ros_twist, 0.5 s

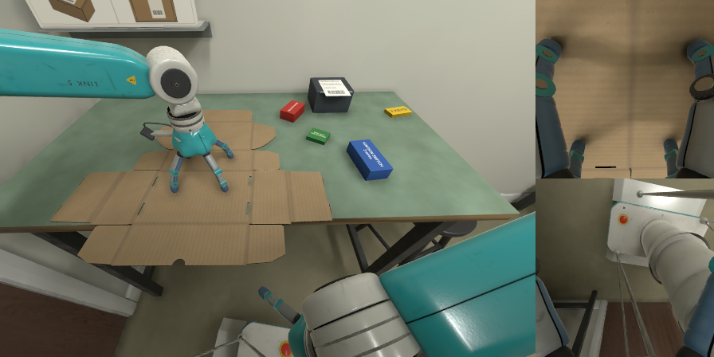R 170 -56 749, 0 -1 -100, -82 57 -1, 126, tips 0 -103 101, 102 0 102, 0 102 102, -104 0 100. L 454 204 810, 1 0 -100, 60 80 0, 126, tips 0 77 121, 78 0 120, 0 -76 120, -75 0 121. Base. Head 8 48. Camera 152 11 1142, 66 9 -74, 14 -99 0

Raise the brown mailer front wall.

right_twist: {linear: {x: 0.000, y: 0.000, z: 0.000}, angular: {x: 0.00, y: 0.00, z: 0.00}}
right_gripper: {position: 0.126}
right_thumb: {thumb_x: 0.000, thumb_y: 0.000, thumb_z: 0.000}
right_index: {index_x: 0.000, index_y: 0.000, index_z: 0.000}
right_middle: {middle_x: 0.000, middle_y: 0.000, middle_z: 0.000}
right_ring: {ring_x: 0.000, ring_y: 0.000, ring_z: 0.000}
left_twist: {linear: {x: -0.044, y: -0.102, z: -0.003}, angular: {x: 0.00, y: 0.01, z: 0.05}}
left_gripper: {position: 0.126}
left_thumb: {thumb_x: 0.000, thumb_y: 0.006, thumb_z: -0.003}
left_index: {index_x: 0.010, index_y: 0.000, index_z: -0.003}
left_middle: {middle_x: 0.000, middle_y: -0.009, middle_z: -0.001}
left_ring: {ring_x: -0.011, ring_y: 0.000, ring_z: -0.003}
cmd_vel: {linear: {x: 0.000, y: 0.000}, angular: {z: 0.000}}
head: {pan: 0.00, tilt: 0.00}
